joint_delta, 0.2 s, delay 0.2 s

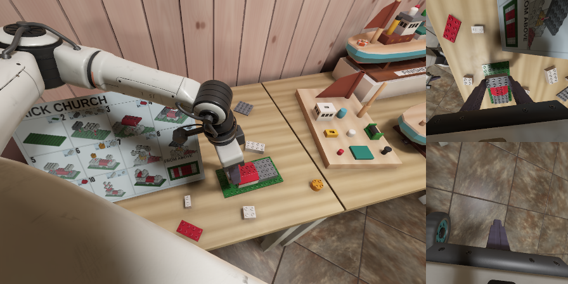R joints -16 9 9 28 -87 -3 -97, 73 -423 333, 19 -27 -94, -5 -96 26, 0. L joints 83 40 -100 116 -108 69 -150, 418 106 819, 14 -16 -98, 75 66 0, 62. Torso joints 343. Base. Head 25 52. Camera 138 32 1305, 56 26 -79, 42 -91 0

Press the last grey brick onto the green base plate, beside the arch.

L484498491492481487501490 B500500500
